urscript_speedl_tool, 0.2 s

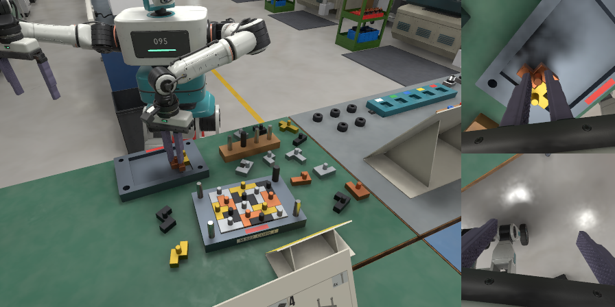R -623 419 841, 0 100 0, -97 -1 24, 128. L -182 583 705, 0 100 0, -96 0 29, 22. Base. Camera 638, -1 63 78, 100 2 0

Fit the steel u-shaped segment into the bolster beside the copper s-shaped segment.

speedl(in_tool([0.000, 0.000, 0.000, 0.00, 0.00, 0.00]), a=5) # right
rq_move(0) # right
speedl(in_tool([-0.002, -0.019, -0.084, 0.00, 0.00, 0.00]), a=5) # left
rq_move(188) # left
set_base([0.000, 0.000, 0.00])
